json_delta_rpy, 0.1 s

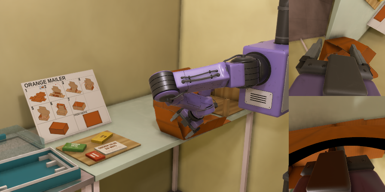R 520 -144 837, 17 0 -99, -4 -100 -1, 6. L 414 143 910, 70 -19 -69, 72 17 67, 92. Base. Camera -596 1466 1554, 65 -70 -29, -73 -69 1

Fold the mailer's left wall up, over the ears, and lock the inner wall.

{"right": {"grip": 0.00}, "left": {"position": {"x": 2.5, "y": -13.4, "z": 1.4}, "rotation": {"roll": -0.2, "pitch": -2.7, "yaw": 1.7}}}
